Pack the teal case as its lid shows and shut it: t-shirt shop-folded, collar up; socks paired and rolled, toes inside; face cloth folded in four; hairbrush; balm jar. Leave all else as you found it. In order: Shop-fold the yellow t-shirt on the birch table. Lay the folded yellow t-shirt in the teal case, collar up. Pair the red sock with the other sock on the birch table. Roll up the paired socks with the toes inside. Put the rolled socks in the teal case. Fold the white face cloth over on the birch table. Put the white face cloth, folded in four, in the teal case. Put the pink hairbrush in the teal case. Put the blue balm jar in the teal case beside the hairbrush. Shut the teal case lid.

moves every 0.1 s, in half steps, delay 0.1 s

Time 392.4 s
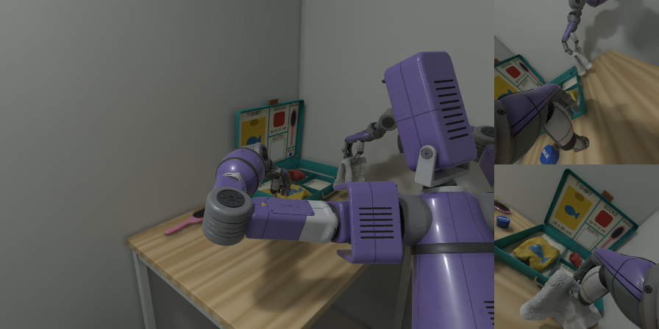C518 R604596550490599510433486572006t517539623i522559625m504559625r488554622e683564482 L527608491509599511442514420051t515486625i521420625m504420625r487420621e488573397

R538500492500506500500 B505503515
R538500490500506500500 B505503516
R542500492500506500500 B505503516
R546500489500506500500 B505503516
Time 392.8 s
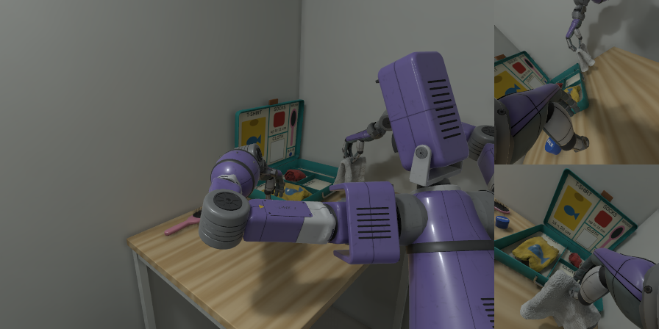C518 R604596550490599511433486573006t517539623i522559625m504559625r488554622e685564484 L521608489508599511445514417051t515486625i521420625m504420625r487420621e487573393

R544500488498506499500e536494482 B506503517
R546500489498506499500 B506503517
R547500490500508500500 B506504518
R546500489500508500500 B506504518
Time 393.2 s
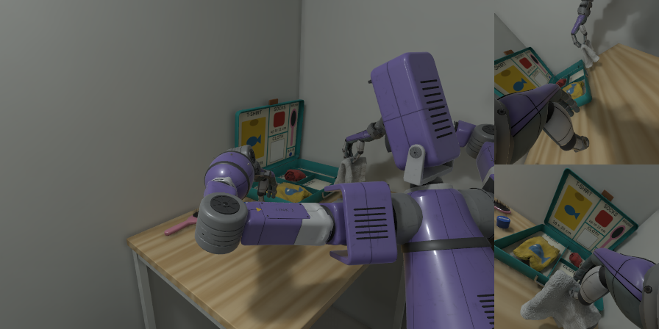C518 R604596550490599510433486573006t517539623i522559625m504559625r488554622e688564488 L514608487508599512450514414051t515486625i521420625m504420625r487420621e485573388

R544500488500506500500 B506503518
R545500491500506500500 B506503517
R547500492500508500500 B505503517
R543498490500506500500 B505503517
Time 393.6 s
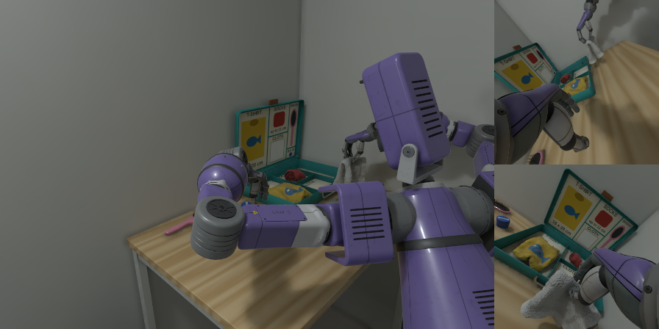C518 R604596550490599510433486573006t517539623i522559625m504559625r488554622e689565490 L508608484507599512454514412051t515486625i521420625m504420625r487420621e484573385

R541498489500506500500e534494477 B505503516
R540500491498506499500e534496477 B505503515
R539500493498506499500 B505503515
R536500491500506500500 B505503514
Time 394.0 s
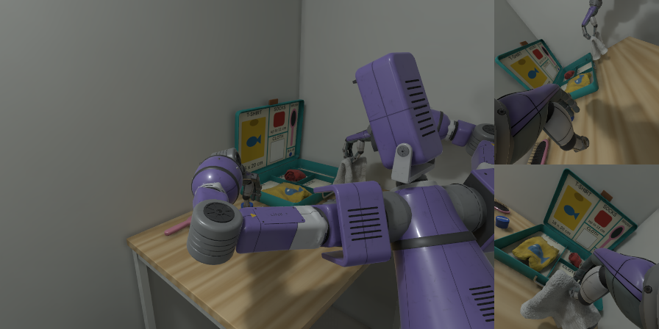C518 R604596550490599510433486573006t517539623i522559625m504559625r488554622e690565492 L502608481506599513459514410051t515486625i521420625m504420625r487420621e483573380

R533498492500506500500 B504503513
R530500493500504500500 B504502512
R525500495500504500500 B503502510
R522500496 B503502509
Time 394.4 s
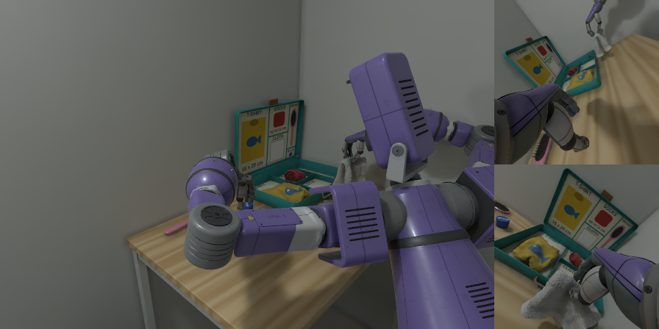C518 R604596550490599510433486573006t517539623i522559625m504559625r488554622e690566493 L497608479506599513462514408051t515486625i521420625m504420625r487420621e482573378

R520498496500502500500 B503501507
R515500496500502500500 B502501506
R514502498 B501501505
R508500497500502500500
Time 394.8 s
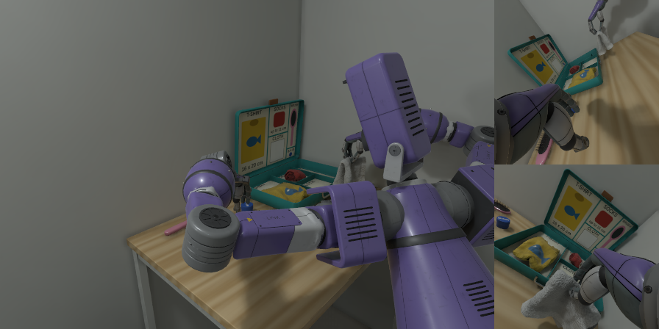C518 R604596550490599510432486572006t517539623i522559625m504559625r488554622e690567494 L495608477506599513464514408051t515486625i521420625m504420625r487420621e482573376

R503498499 B501500501
hold
hold
hold
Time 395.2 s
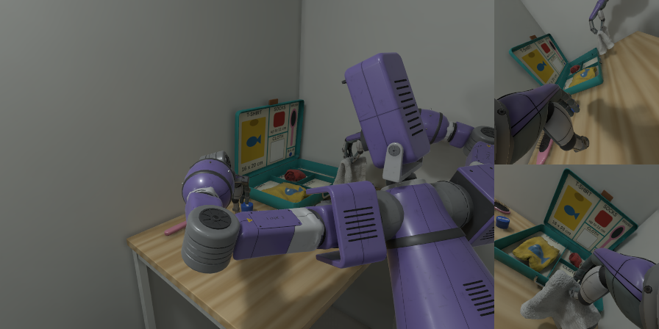C518 R604596550490599510433486573006t517539623i522559625m504559625r488554622e690567494 L494608477505599513465514407051t515486625i521420625m504420625r487420621e482573376

hold
hold
hold
hold
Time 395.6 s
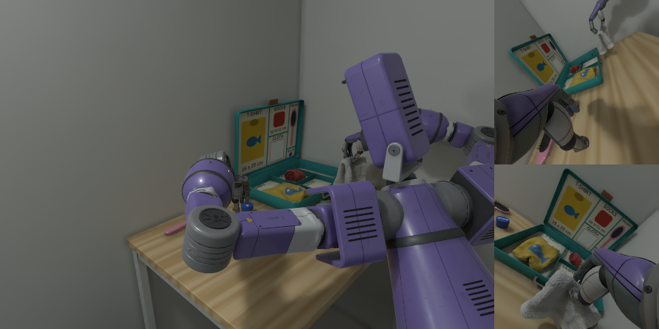C518 R604596550490599510433486573006t517539623i522559625m504559625r488554622e690567494 L494608477505599513465514407051t515486625i521420625m504420625r487420621e482573376

hold
hold
hold
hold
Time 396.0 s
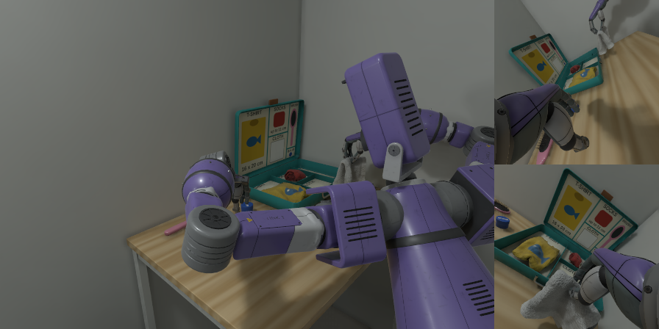C518 R604596550490599510433486573006t517539623i522559625m504559625r488554622e690567494 L494608477505599513465514407051t515486625i521420625m504420625r487420621e482573376

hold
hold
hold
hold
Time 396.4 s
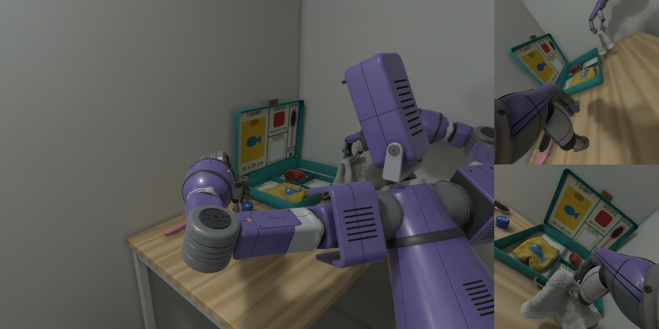C518 R604596550490599510433486573006t517539623i522559625m504559625r488554622e690567494 L494608477505599513465514407051t515486625i521420625m504420625r487420621e482573376

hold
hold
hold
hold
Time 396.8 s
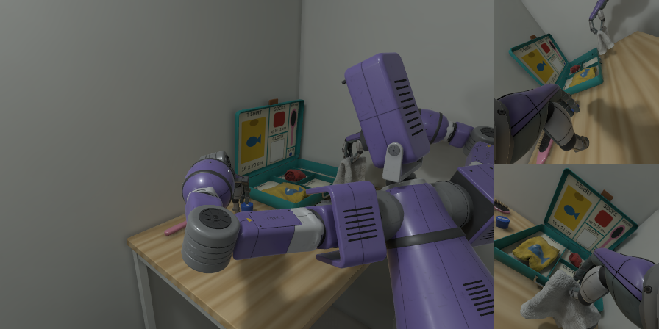C518 R604596550490599510433486573006t517539623i522559625m504559625r488554622e690567494 L494608477505599513465514407051t515486625i521420625m504420625r487420621e482573376

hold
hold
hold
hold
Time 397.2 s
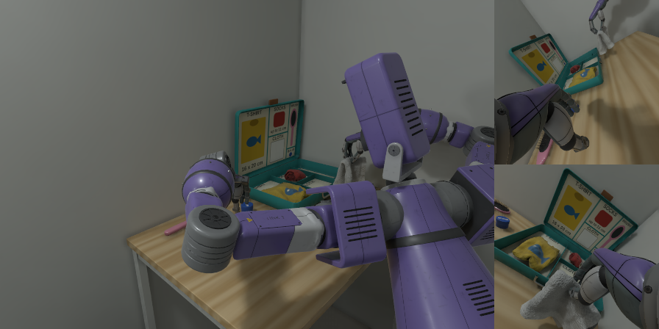C518 R604596550490599510433486573006t517539623i522559625m504559625r488554622e690567494 L494608477505599513465514407051t515486625i521420625m504420625r487420621e482573376

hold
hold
R494502508
R487504516
R485506521
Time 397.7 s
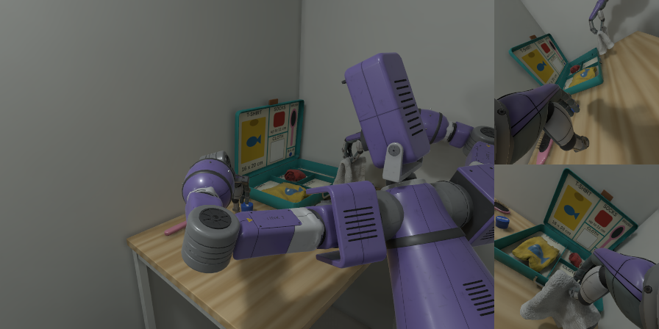C518 R603596551490599510433486573006t517539623i522559625m504559625r488554622e689567495 L494608477505599513465514407051t515486625i521420625m504420625r487420621e482573376

R485506521
R485506521500498500500
R484506523
R484508523
